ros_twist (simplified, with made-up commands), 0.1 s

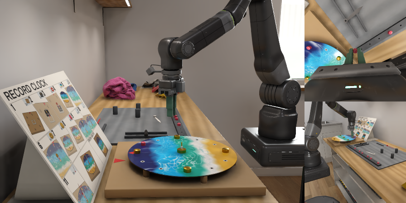R 515 151 109, -1 -1 -100, -50 -87 1, 13. Base. Camera 607 1142 344, -2 -98 -19, -100 3 0

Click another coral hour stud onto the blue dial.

twist: {linear: {x: 0.111, y: 0.249, z: -0.001}, angular: {x: 0.00, y: 0.00, z: 0.00}}
gripper: {position: 0.003}
cmd_vel: {linear: {x: 0.000, y: 0.000}, angular: {z: 0.00}}
